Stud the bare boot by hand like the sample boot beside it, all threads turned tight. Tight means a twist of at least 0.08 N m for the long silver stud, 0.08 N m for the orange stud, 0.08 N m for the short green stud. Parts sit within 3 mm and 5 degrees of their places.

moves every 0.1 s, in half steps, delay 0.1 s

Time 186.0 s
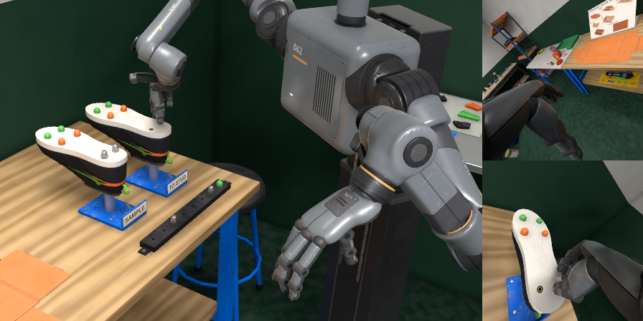C529 R454696652500600500460500592022t517527623i525566625m506566625r487540567e501595689 L532652436501600501590499544096t517513622i529394623m506393625r482393621e609666478

R502506496500382500500t500502500i500497500m500496500
R504506496500388500500t500504500i500495500m500494500
R506506499500402500500t500504500i499495500m500494500
R504504500498442500500t500504501i499494500m500494500
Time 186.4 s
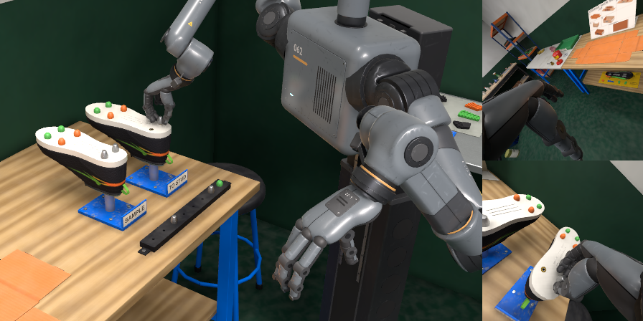C529 R455697651500600501406500533014t517530623i525562625m506561625r487540567e515582687 L533652437501600501590499544096t517513622i529394623m506393625r482393621e609666477

R500502502498480500500t500504501i499494500m500499500
Rt500499500i499494500
Rt500501499i500497500m500497499
R498500500500508500500t500508497i500498498m500495498r500500499
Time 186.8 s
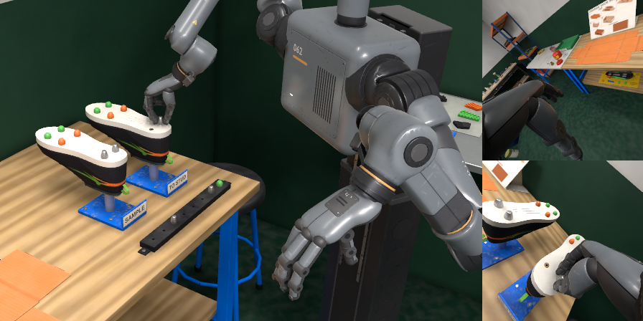C529 R455697651500600500403500524011t517530624i524557625m506560625r487540567e517580686 L532652436501600501590499544096t517513622i529394623m506393625r482393621e609666478

R498502500500542500500t501513497i500496498m500494498r500500497
R496502502498580500500t501513497
R496500502498606500500m500494498r500500497
R496502504500616498500t502513496i500495498m500493497r500500497
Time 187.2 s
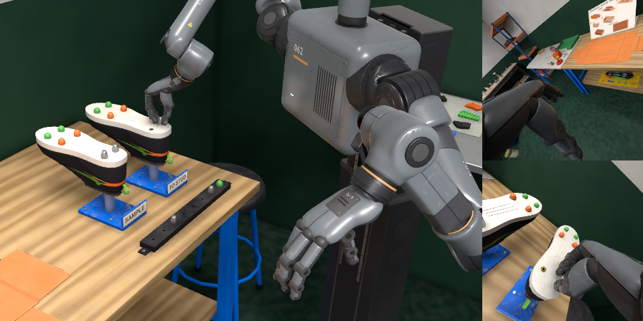C529 R455697652499600499427500568009t516532624i524557625m506559625r487540564e508588689 L533652436500600501590499544096t517513622i529394623m506393625r482393621e609666478

R496502504500622498500t502515496m500492497r500500497
R498502504500622498500i500494498r500500497
R500502504500622498500r500500497
R500502504500620498500
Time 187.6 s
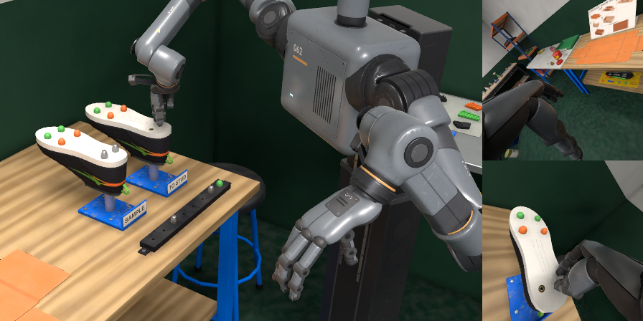C529 R455697652500600499507501600008t516533624i524556624m506559625r487540560e494603689 L533652436500600501590499544096t517513622i529394623m506393625r482393621e609666478

R502502504500622498500r500501498
R502502504500620500500
R504502504500620500500
R504502502500620498500m500492496r500501499
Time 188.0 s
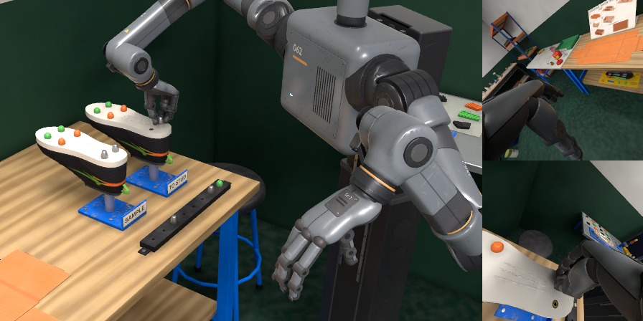C529 R455697653499600500582501557008t516533624i524556625m506559625r487541558e490609688 L532652436501600501590499544096t517513622i529394623m506393625r482393621e609666478

R504502502498622498500
R504502500498622500500
R504502500500622500500
R504502498500622500500
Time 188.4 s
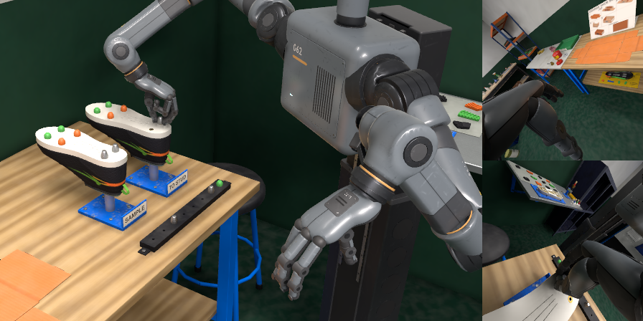C529 R456697653500600501596500472008t516533624i524556625m506559625r487542557e495605690 L532652437501600501590499544096t517513622i529394623m506393625r482393621e609666478

R504502498498622500500
R504502498498622500500e553438502
R502502496498620500500
R500502496498620500500t502511497i500496499m500494498r500501499
